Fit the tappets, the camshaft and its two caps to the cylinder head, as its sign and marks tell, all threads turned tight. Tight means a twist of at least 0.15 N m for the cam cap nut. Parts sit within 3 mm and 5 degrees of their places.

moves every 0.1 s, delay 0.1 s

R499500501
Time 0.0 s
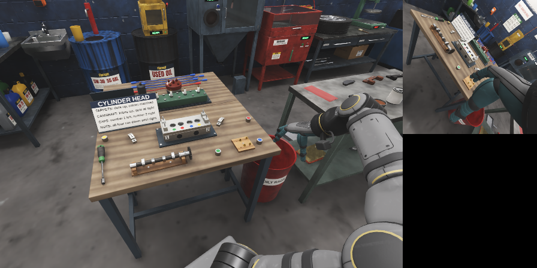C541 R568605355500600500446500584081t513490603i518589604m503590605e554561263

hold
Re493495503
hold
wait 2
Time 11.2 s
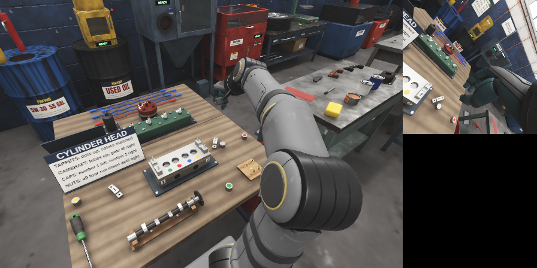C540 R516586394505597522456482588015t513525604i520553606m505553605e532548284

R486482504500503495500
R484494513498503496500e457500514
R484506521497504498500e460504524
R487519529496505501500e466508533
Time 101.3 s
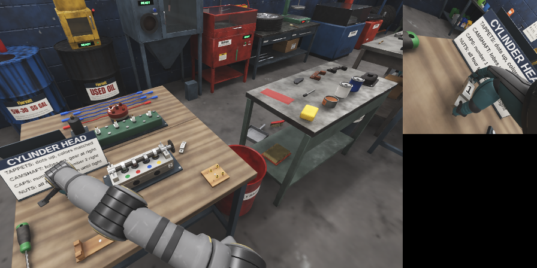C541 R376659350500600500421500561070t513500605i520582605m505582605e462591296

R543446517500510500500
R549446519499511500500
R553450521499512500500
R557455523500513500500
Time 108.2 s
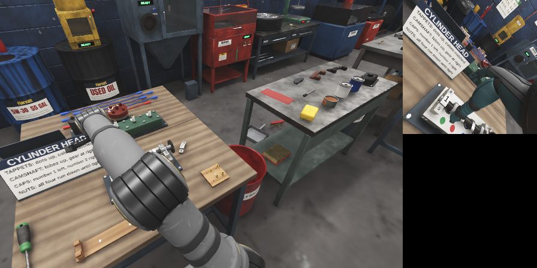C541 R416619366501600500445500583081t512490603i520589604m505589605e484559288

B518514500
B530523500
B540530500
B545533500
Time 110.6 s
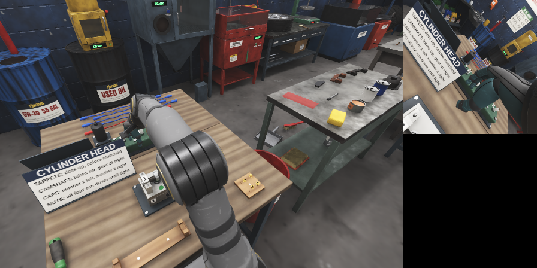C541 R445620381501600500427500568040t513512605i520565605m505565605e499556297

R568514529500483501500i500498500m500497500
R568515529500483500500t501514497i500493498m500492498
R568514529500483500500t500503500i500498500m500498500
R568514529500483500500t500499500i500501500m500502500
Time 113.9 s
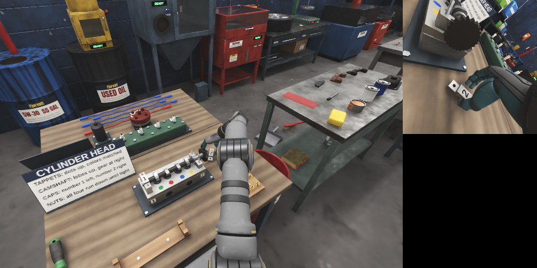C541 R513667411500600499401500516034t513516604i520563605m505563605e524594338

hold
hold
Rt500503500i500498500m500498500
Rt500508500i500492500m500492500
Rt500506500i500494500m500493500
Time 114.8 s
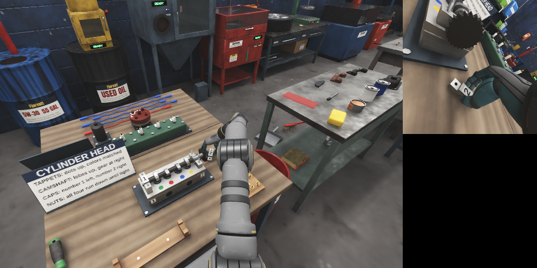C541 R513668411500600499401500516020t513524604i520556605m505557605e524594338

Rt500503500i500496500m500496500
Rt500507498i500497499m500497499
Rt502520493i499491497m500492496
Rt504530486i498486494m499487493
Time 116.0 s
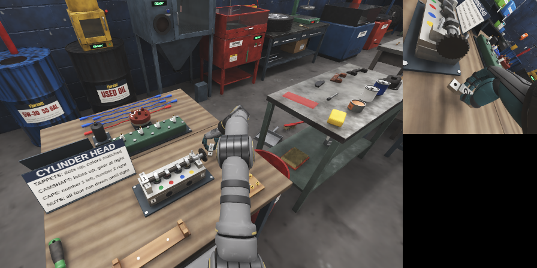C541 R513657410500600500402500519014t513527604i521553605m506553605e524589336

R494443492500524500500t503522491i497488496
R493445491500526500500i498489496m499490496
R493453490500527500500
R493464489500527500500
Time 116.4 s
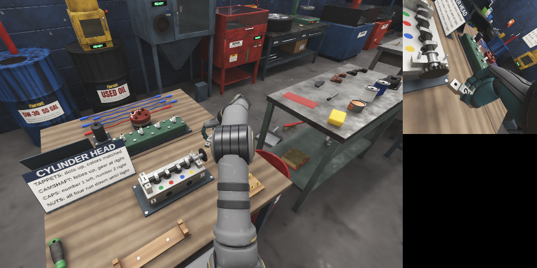C541 R511640408500600500409500542014t513527604i520553605m506554605e520575328

R493475489500527500500
R493484490500527500500
R493490491500528500500
R494494491500528500500
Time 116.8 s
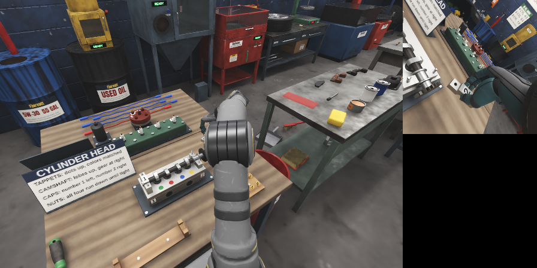C541 R509632405500600500425500566014t513527604i521553605m506554605e516564318

R494496491500528500500
R493498490500527500500
R493498490500527500500
R492499490500527500500
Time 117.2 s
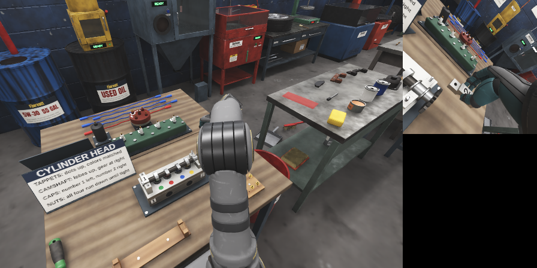C541 R507631402500600500448500585014t513527604i521553605m506554605e513559310

R492499490501527500500
R492500490501527500500
R493500490500527500500
R493500491500528500500
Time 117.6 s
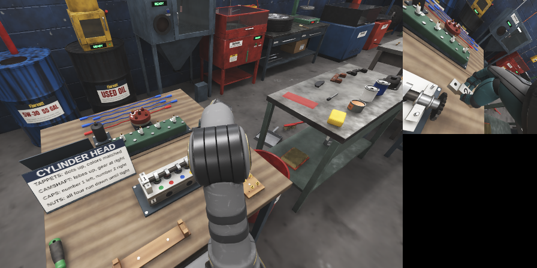C541 R505631399500600500475500597014t513527604i521553605m506554605e509555303

R493500491500528500500e475501485
R493499492500528500500e470503486
R493499492500528500500e466506487
R493499492500528500500e463509487
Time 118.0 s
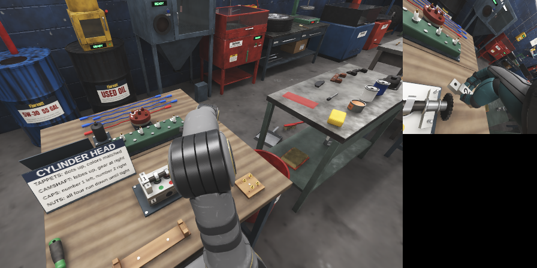C541 R503631396500600500504500600014t513527604i521553605m506554605e503555298

R493499491501528500500e461512488
R493498491501528500500e460515488
R493498491501528500500e460518489
R493498492500528500500e461521491
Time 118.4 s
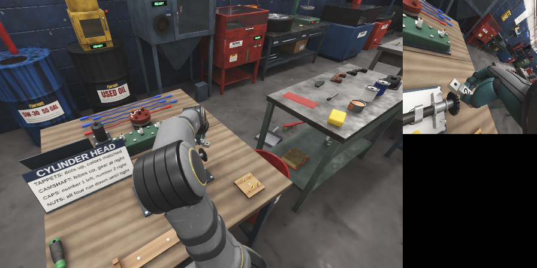C541 R501631393500600500533500595014t513527604i521553605m506554605e492558294

R493499492500527500500t504522491i497488496m499489495
R494500492500527500500
R495500493500527500500
R496501493500528499500t502523490i499487495m499489495
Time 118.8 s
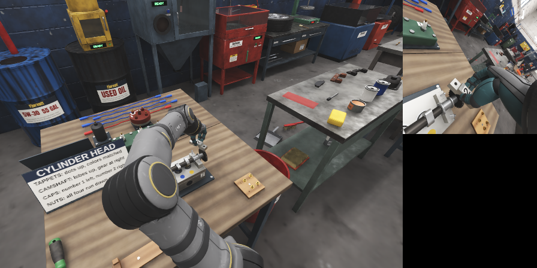C541 R499631390500600500558500581014t515527604i519554605m506553605e481564292

R495501494500526499500t502525489i499486495m499488495
R496502495500524499500
R495504494500518500500
R495507493500513500500
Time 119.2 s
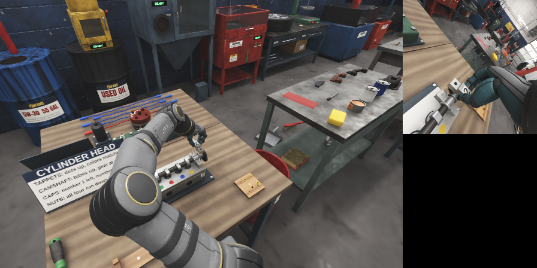C541 R497632388500600500578500562014t515526604i520553605m506553605e473571292

R496512494
R498515496t501524490m498489495
R500513499
R500508500
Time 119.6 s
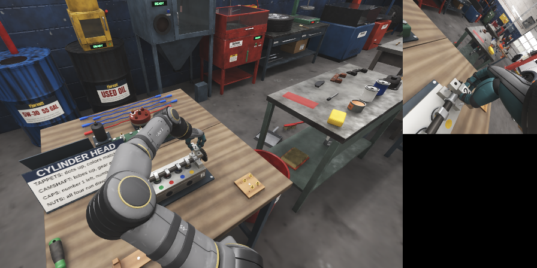C541 R496635387500600500583500555014t514526604i520553605m505553605e470575292

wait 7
R501500501
hold
hold
hold
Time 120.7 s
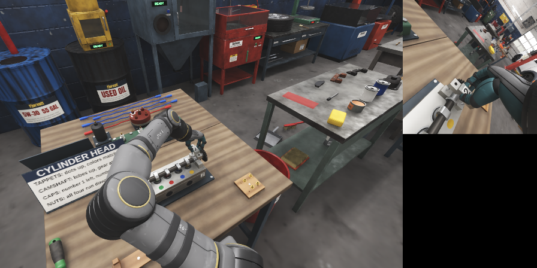C541 R496637387500600500583500555014t514527604i520553605m504553605e470575293

R501502500500498500500t501524490
R501504500500496500500
R501506501
R501507501500497500500
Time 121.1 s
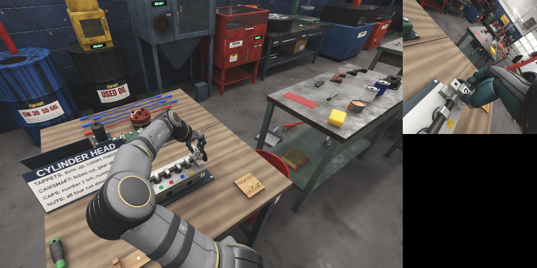C541 R496637387500600500582500557014t513527604i520553605m504553605e470575293

R501507501
R501507501
R501505500
hold
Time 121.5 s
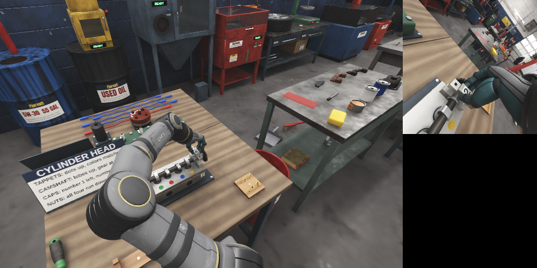C541 R496640387500600500581500559014t513527604i520553605m504553605e470575293

hold
hold
hold
R500505501
R500509501t501524490
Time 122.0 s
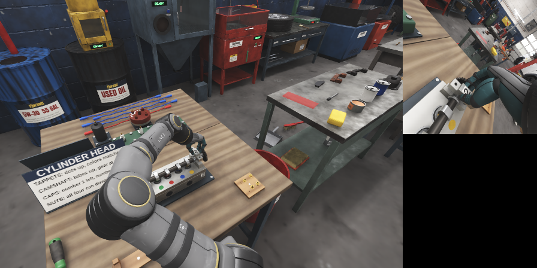C541 R496640387500600500581500559014t513527604i520553605m504553605e470576293

R500512501
R500512501
hold
R501505500
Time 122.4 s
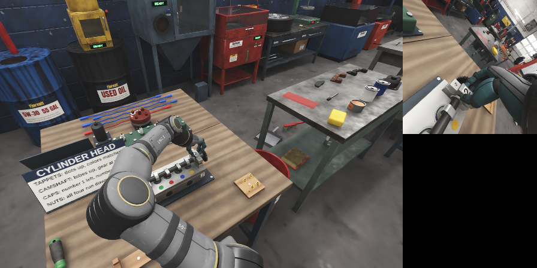C541 R496643387500600500581500559014t513526604i520553605m504553605e469577294

hold
hold
hold
Rt500512496i499493498m500495498
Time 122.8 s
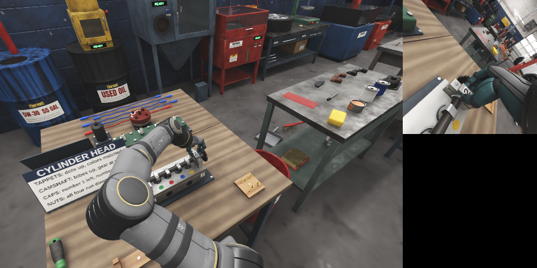C541 R495648385501600501581499558014t513526604i520553605m504553605e467581292

Rt500501500i500500501m500499500
Rt500499500i500501500m500501500
Rt500499500i500502500m500502500
Rt500499499i500502499m500504500
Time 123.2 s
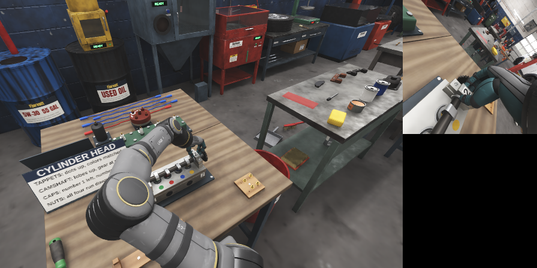C541 R495648385501600501581499558017t513524604i520554606m504552605e467581292

Rt500498499i500503499m500505500
Rt500492500i500507500m500511501
Rm501513501
Rt500495501m501515502
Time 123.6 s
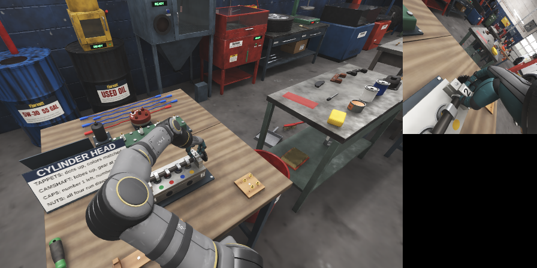C541 R495648385501600501581499558022t513521604i520558605m504554604e467581292

Rm501515501
Rm501516502
Rm501517502
Rm502518503
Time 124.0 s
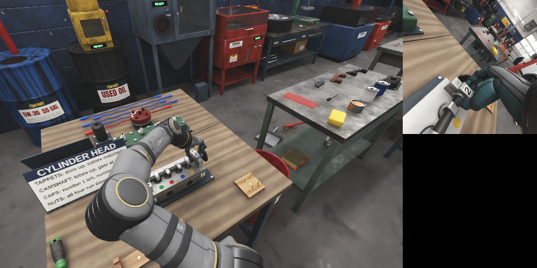C541 R494648385501600501582499558031t513516605i520562605m505557603e467581292

Rm502518503
Rm502519502
Rm501520502
Rm501521502
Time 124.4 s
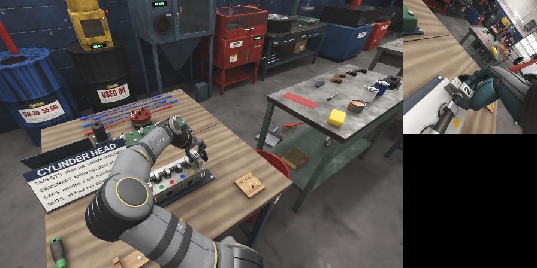C541 R494648385501600501582499558031t513516605i520562605m506558604e467581292

Rm501522502
Rm501523502
Rm501524502
Rm500525502
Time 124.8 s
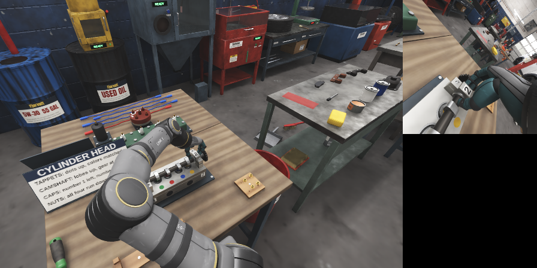C541 R494648385501600501581499558031t513516605i520562605m506558604e467581292

Rm500526502
R505498504t500497500i500504500m500530501
R505484504t500491500i500509500m500538499
R506472504500498501500t500486500i500514500m500546495
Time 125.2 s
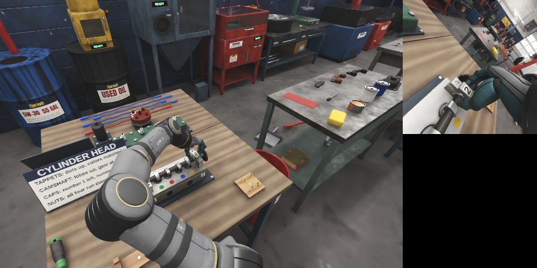C541 R494648385501600501581499558035t513515605i520564605m505561605e467581292

R509469505500493501500t500485500i500514500m500548490
R509475505499486501500m500538490
R505484503499480500500m500492502
R503491502500476500500m500475507
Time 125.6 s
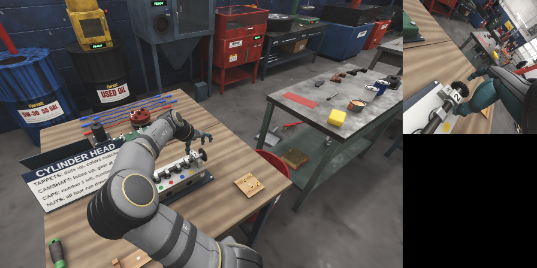C541 R497635387500600500576500565081t513500605i520579605m505609597e472573292

R504495503500474500500m500474507
R504497503500474500500m500486502
R504498503500474500500m500494501
R504499503500474500500
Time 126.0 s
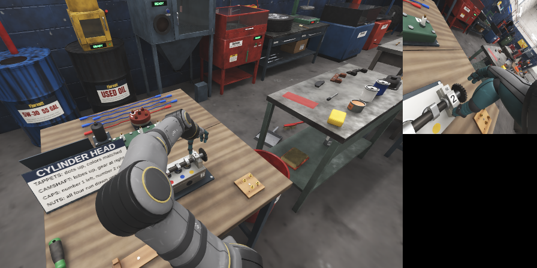C541 R498634388500600500556500583069t513499605i520579605m505581605e479565290

R504499502500473500500m500499500
R505499503500473500500
R505500503500474501500
R505500503500474501500
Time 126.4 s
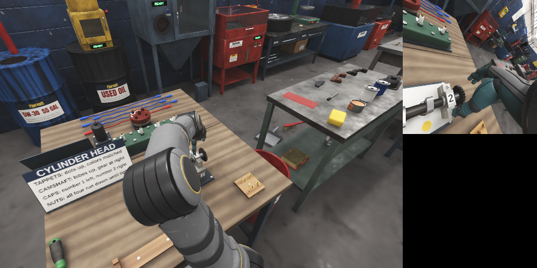C541 R499634389500600500530500595069t513498605i520579605m505580605e490558290

R505500503500474501500
R505499503501473500500
R505499503501473500500
R504498503501473500500
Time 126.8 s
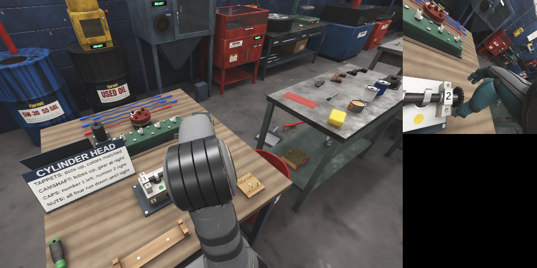C541 R499638387500600500503500600069t513498605i520579605m505580605e500557290

R504499503500474500500
R504499503500474500500
R504500503501473500500
R504501503501473500500
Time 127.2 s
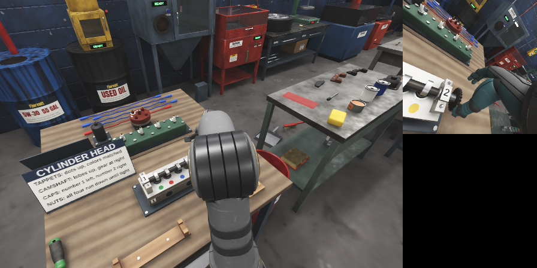C541 R500638388500600499476501597069t513498605i520579605m505580605e508556293

R503502503501474500500
R503504503500478500500
R503510503500483500500
R503518503500489500500
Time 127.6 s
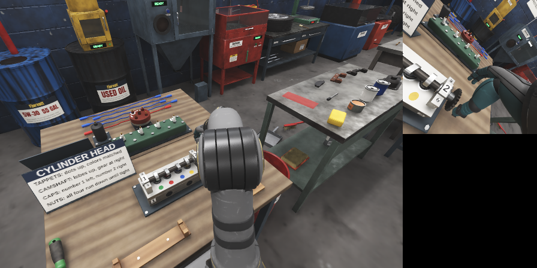C541 R501639389500600500452500588069t513498605i520579605m505580605e511557297

R503530502
R502537501
R501535500
R501527500
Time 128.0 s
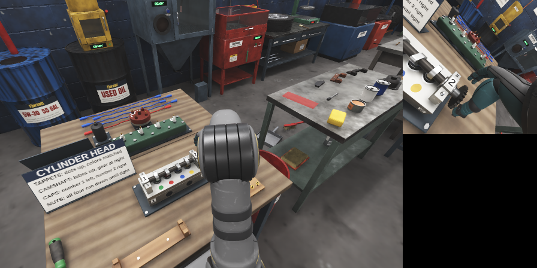C541 R502647389500600500445500584069t513498605i520579605m505580605e511560302

R500516500
hold
R500503500
hold
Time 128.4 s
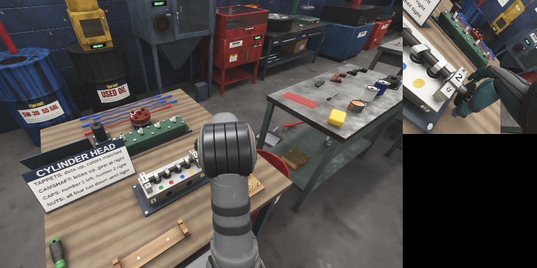C541 R503649391500600500445500583069t513498605i520579605m505580605e513557307

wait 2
Rt500503500i500496500m500496500
Rt500504500i500495500m500495500
Rt500504500i500495500m500495500
Rt500504500i500495500m500495500
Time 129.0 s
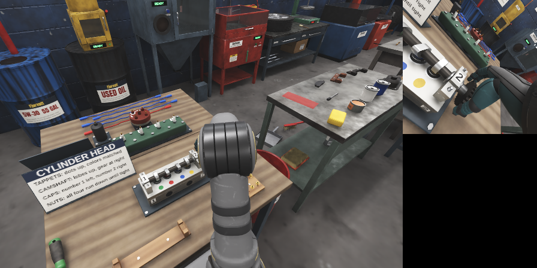C541 R503649391500600500445500583062t513501605i520576605m505576605e513557307

Rt500504500
Rt500504500
Rt500501500m500499500
Rt500505500i500497500m500497500
Rt500509500i499495500m500495499
Ri499495500
Rt500511500i499494500m500493499
